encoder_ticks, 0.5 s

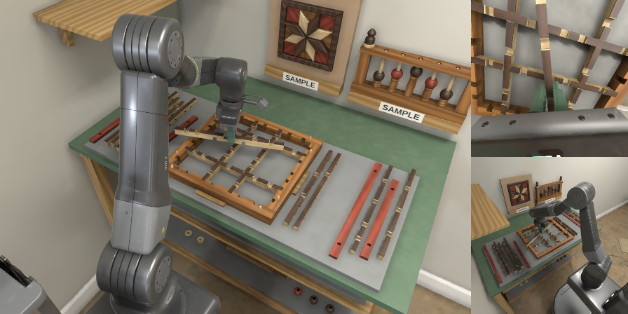R joints -17 36 82 2 62 86, 565 89 912, 0 3 -100, -94 -34 -1, 11. Torso joints 395. Base. Camera -165 -384 1661, 61 39 -69, 53 -85 -1
1860,2460,2979,2068,2749,3025,11,395,0,0,2048

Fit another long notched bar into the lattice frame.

1922,2465,3013,2069,2707,3181,0,395,0,0,2048
